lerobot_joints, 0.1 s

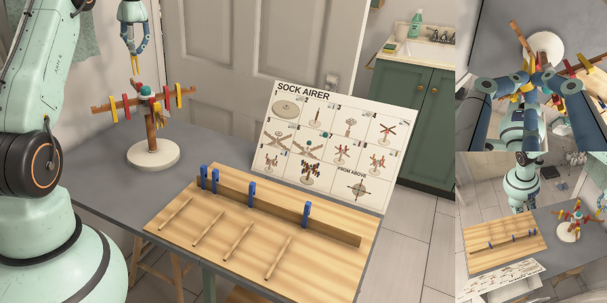R joints 2 38 52 2 87 112, 612 -12 1166, -4 4 -100, -41 -91 -2, 7, tips 0 -12 147, 7 4 146, -13 7 147. Torso joints 315. Base. Camera -498 -434 1540, 83 10 -55, 12 -99 0
{"j1.pos": 2.1, "j2.pos": 38.4, "j3.pos": 52.1, "j4.pos": 2.4, "j5.pos": 87.1, "j6.pos": 111.9, "grip.pos": 5, "thumb_x.pos": 0.0, "thumb_y.pos": -11.6, "thumb_z.pos": 146.6, "index_x.pos": 7.0, "index_y.pos": 4.1, "index_z.pos": 145.6, "middle_x.pos": -12.8, "middle_y.pos": 6.6, "middle_z.pos": 147.0, "t1.pos": 314.6, "forward.pos": 0.0, "left.pos": 0.0, "turn_left.pos": 0.0}

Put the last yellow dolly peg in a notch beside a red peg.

{"j1.pos": 1.6, "j2.pos": 39.2, "j3.pos": 54.4, "j4.pos": 2.9, "j5.pos": 83.6, "j6.pos": 112.6, "grip.pos": 0, "thumb_x.pos": -1.0, "thumb_y.pos": 1.3, "thumb_z.pos": 139.6, "index_x.pos": 1.0, "index_y.pos": 0.0, "index_z.pos": 141.6, "middle_x.pos": 0.6, "middle_y.pos": -6.9, "middle_z.pos": 137.9, "t1.pos": 314.6, "forward.pos": -0.1, "left.pos": -0.1, "turn_left.pos": 0.0}
